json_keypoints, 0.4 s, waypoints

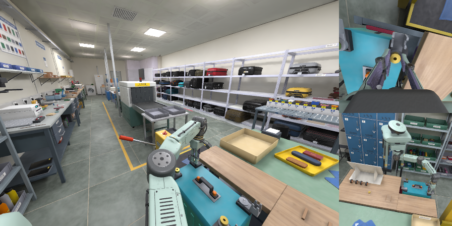R 818 292 50, 0 0 -100, 99 -14 0, 25. Base. Head 37 17. Camera 230 56 536, 76 58 -29, 61 -80 0
{"arm": {"points": [818.3, 291.8, 169.7, 796.0, 295.1, 49.7, 840.8, 288.9, 49.7]}, "base": [0.0, 0.0, 0.000], "head": [0.650, 0.293]}

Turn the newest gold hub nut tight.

{"arm": {"points": [816.7, 292.1, 169.7, 789.5, 305.0, 49.7, 844.1, 279.6, 49.7]}}
